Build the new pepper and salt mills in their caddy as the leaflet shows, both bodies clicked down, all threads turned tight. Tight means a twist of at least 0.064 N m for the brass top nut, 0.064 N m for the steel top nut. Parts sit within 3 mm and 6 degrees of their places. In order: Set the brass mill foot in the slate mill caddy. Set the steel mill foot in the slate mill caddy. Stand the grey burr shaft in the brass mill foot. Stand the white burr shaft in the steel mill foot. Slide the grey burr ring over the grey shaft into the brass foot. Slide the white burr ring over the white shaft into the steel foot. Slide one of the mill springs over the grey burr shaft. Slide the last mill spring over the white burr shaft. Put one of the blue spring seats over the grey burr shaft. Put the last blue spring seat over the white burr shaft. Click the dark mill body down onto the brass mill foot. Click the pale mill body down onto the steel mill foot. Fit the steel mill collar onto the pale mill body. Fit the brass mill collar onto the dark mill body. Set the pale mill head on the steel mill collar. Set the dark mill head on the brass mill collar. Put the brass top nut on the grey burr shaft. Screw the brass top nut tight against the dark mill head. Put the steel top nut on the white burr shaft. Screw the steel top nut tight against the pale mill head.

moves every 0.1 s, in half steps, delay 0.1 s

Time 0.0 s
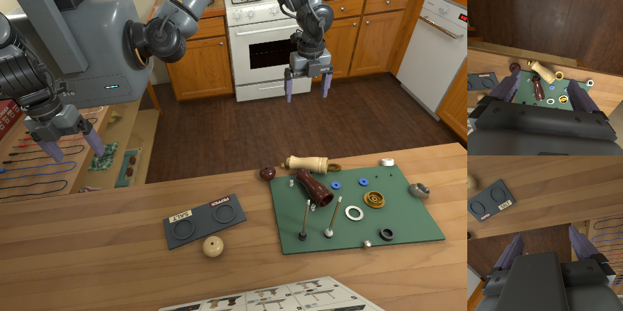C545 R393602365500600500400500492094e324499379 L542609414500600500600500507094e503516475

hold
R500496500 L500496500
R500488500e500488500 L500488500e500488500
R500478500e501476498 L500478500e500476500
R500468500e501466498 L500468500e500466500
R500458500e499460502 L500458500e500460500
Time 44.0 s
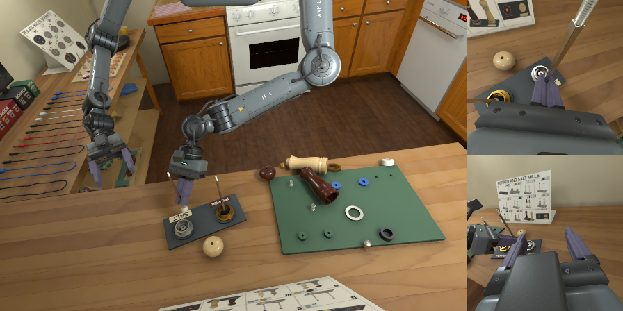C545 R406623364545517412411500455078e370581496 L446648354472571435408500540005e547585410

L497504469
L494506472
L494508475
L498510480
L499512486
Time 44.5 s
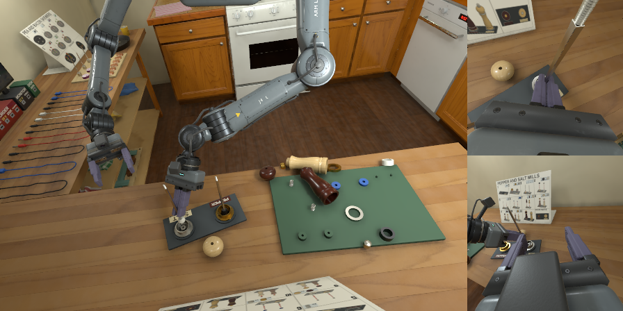C545 R406623364545517412411500455078e370581496 L445650346472571435408500540005e543584409

L498510493
L498508499
L500510500
L502514501
L502516501
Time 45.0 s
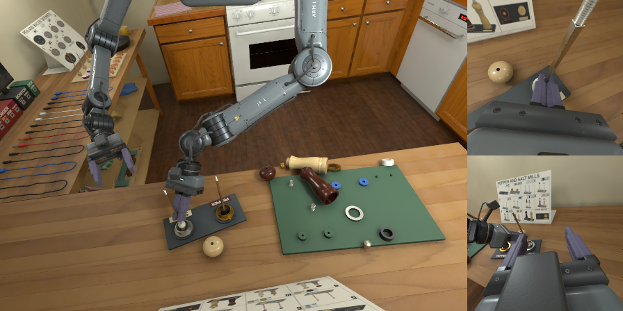C545 R406623364545517412411500455078e370581496 L445653345472571435408500540005e541584409

L500518500
hold
hold
hold
L500504500
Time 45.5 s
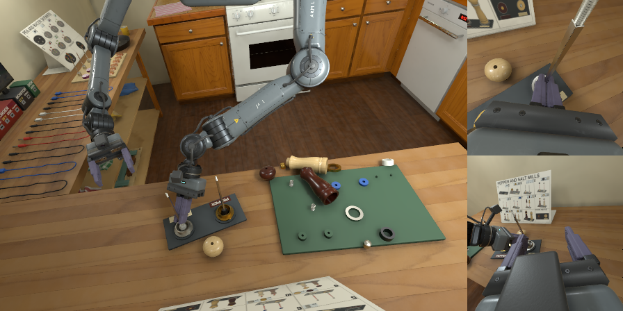C545 R406623364545517412411500455078e370581496 L445656345472571435408500540005e540585410

L500508500500500500513
hold
hold
hold
hold
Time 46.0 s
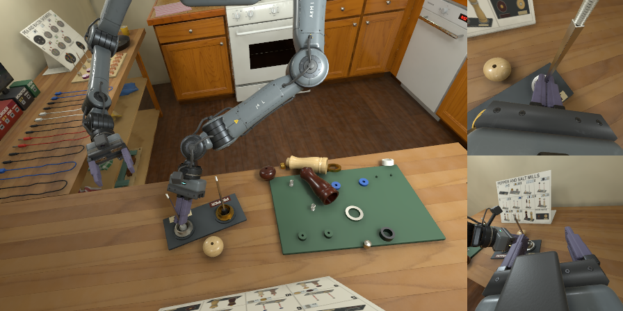C545 R406623364545517412411500455078e370581496 L445657345472571435408500540009e539585410

hold
hold
L500500500
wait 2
L506490515
L515480533500500500531
L525474549
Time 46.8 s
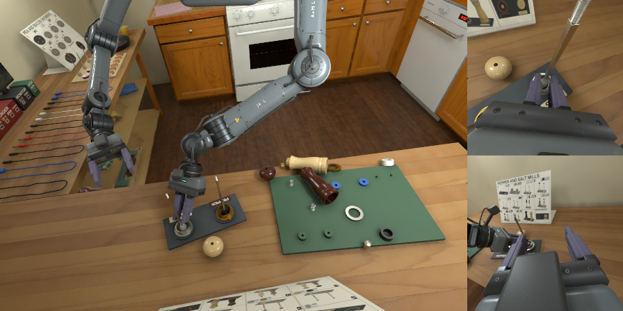C545 R406623364545517412411500455078e370581496 L445655348472571435408500540018e541585410

L532472559e555506508
L540472571e562502509
L548472575e563494502
L552478563500498500500e558488498
L558484549e555484496
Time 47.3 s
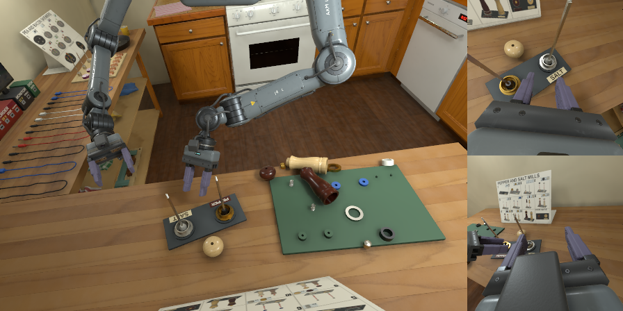C545 R406623364545517412411500455078e370581496 L456647365472571435408500540049e557585411

L575486535500498500500e567478497
L593488521498496499500e580470500
L609492508500496500500
L618496497500496500500
L624500487500496500500
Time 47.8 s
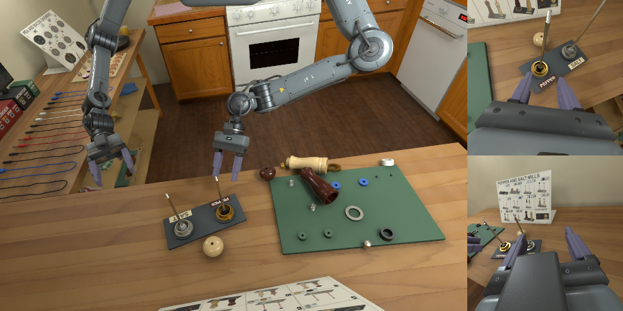C545 R406623364545517412411500455078e370581496 L481644372474571434407500537049e577578411

L622500480500496500500
L620500479500496500500
L620500476500496500500
L621500472500496500500
L619502467500494500500
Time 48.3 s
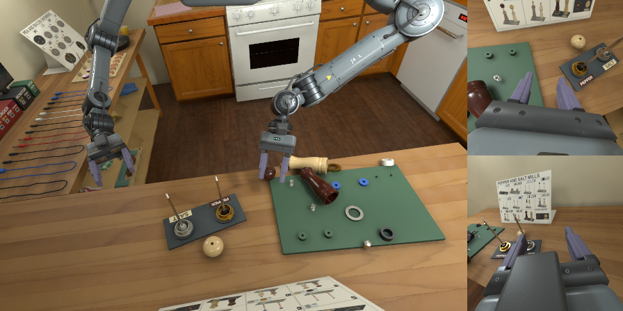C545 R406623364545517412411500455078e370581496 L518644365476571433406500533049e606558420

L617504461
L613504455500496500500
L613504450500494500500
L609504444
L604506438501496498500
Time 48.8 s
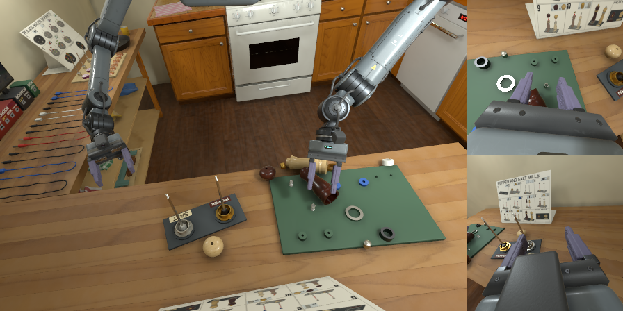C545 R406623364545517412411500455078e370581496 L547645354479570432404499529049e615546424

L602506431501496498500
L599510428500496500500
L598514433500496500500
L583518441500496500500
L567524452498496499500
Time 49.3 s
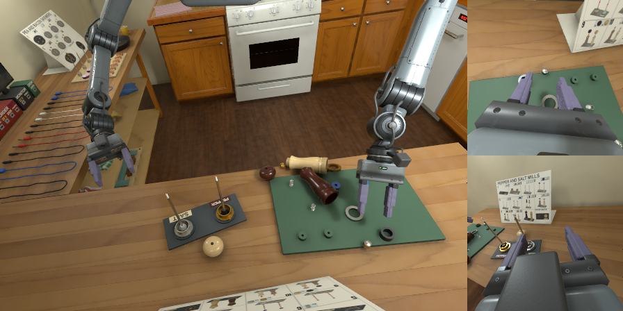C545 R406623364545517412411500455078e370581496 L574648335482571432403500526049e617542425

L542528470e486518486
L521526486e487514487
L507514495
L501506498
hold
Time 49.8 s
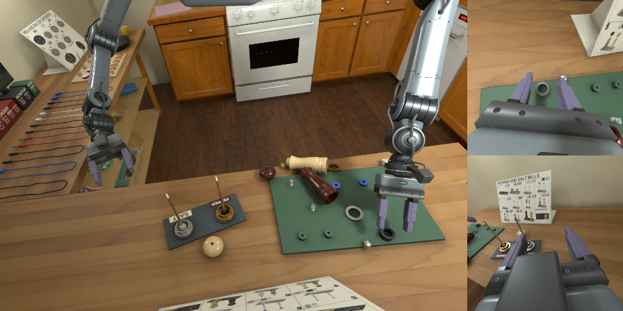C545 R406623364545517412411500455078e370581496 L583653329483570431403500525049e614546422

hold
hold
L499516502
L502534501
L499538502
L499530502
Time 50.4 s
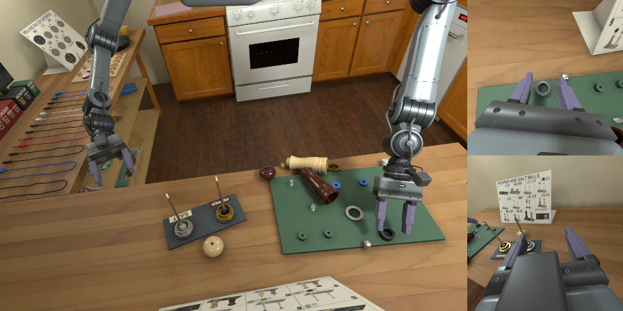C545 R406623364545517412411500455078e370581496 L583658329483571431403500524049e611550421

L502516501
hold
hold
L500500500500500500460
L500500500500500500460
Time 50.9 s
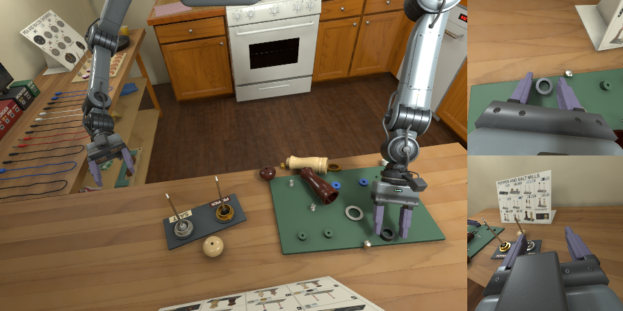C545 R406623364545517412411500455078e370581496 L583661330483570431403500525049e610552421

L500500500500500500460
L500500500500500500460
L500500500500500500467
hold
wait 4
L500484500
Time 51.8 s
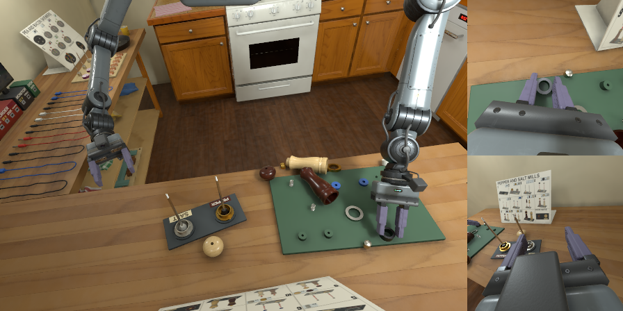C545 R406623364545517412411500455078e370581496 L583661330483570431403500525032e610552421

L497466500
L487456500500502500500
L469454506502504501500
L439452512502510501500
L411450518500514500500
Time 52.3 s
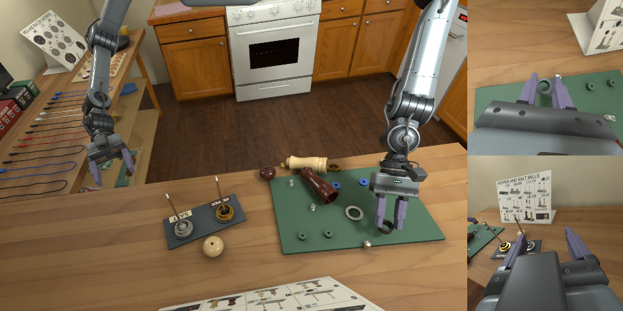C545 R406623364545517412411500455078e370581496 L575650331480571432404500528032e615544422

L392452523500518500500
L383456527500520500500
L382458525500520500500
L381458527500518500500
L381458527500518500500
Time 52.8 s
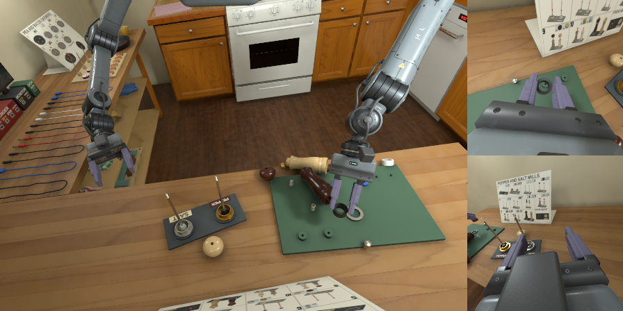C545 R406623364545517412411500455078e370581496 L544638338469571437410501544032e614543420

L381458527499520502500e480508474
L382458528500520503500
L381458527502520501500
L381458527500520500500
L382458528500520500500
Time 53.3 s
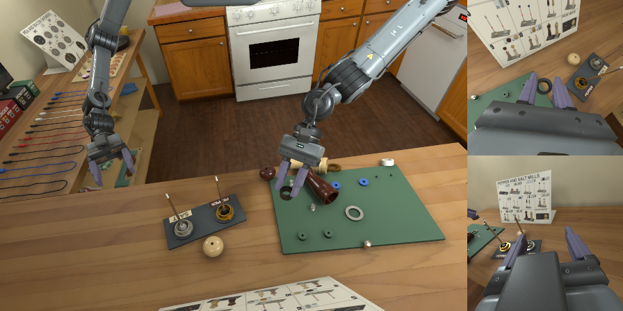C545 R406623364545517412411500455078e370581496 L514627345458571443419500559032e609545414

L382458528500518500500
L383460527500518500500
L392464526500518500500
L408470521502516501500
L436484515500510500500
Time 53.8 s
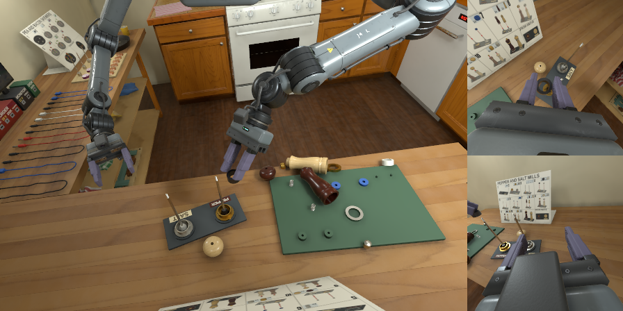C545 R406623364545517412411500455078e370581496 L483616353449571451431500572032e595552403

L461496510500506500500
L481500505
hold
hold
hold
hold
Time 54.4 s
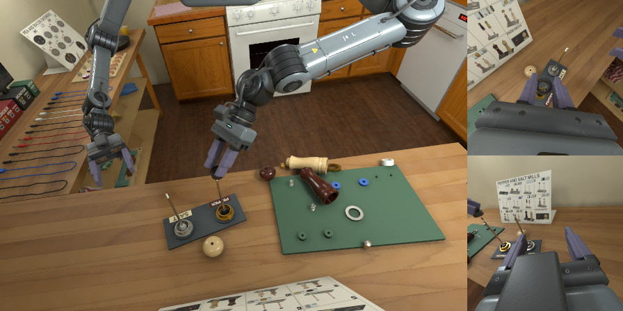C545 R406623364545517412411500455078e370581496 L475615355447571453434500575032e588554399

L496502502e497494495
L492502504e492496494
L492502501
L494504501
L497506500
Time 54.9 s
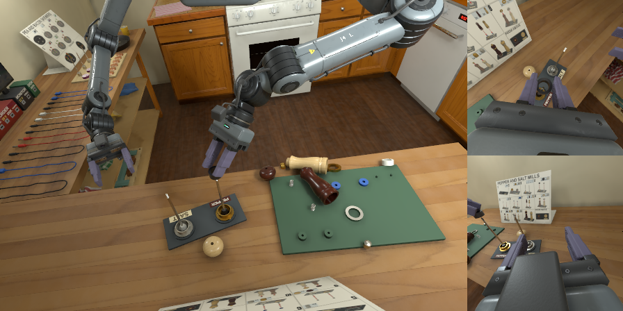C545 R406623364545517412411500455078e370581496 L474616355447571453434500575032e587554399

L499510502
L500512500
L500516500
L500528500
L500544500
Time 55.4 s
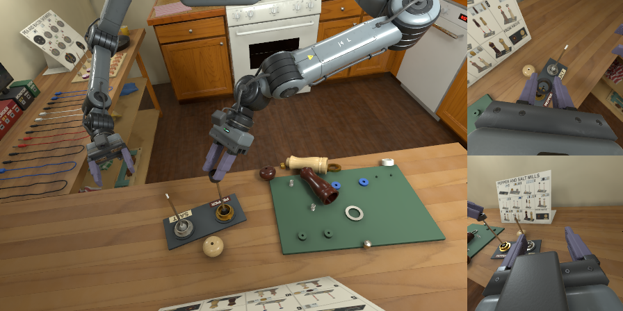C545 R406623364545517412411500455078e370581496 L473619355447571453434500575032e586555399

L499562502
L500576503
L502582501
L500582500
L501582498
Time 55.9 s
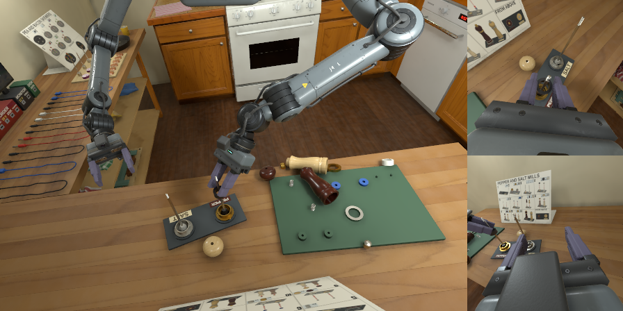C545 R406623364545517412411500455078e370581496 L473639356447571453434500575032e583563402

L502580501
L500568500
L500552500
L500534500
L502524501500500500513
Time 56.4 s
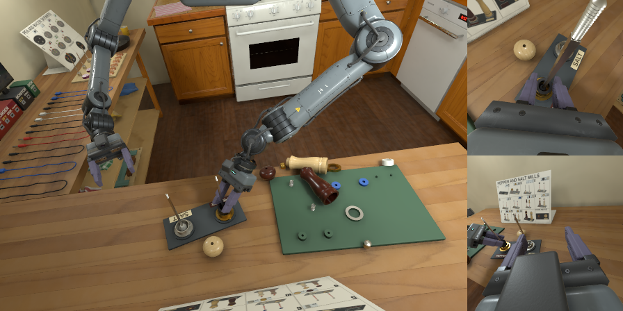C545 R406623364545517412411500455078e370581496 L473658355447570453434500575032e576571405

L500514500
hold
hold
hold
hold
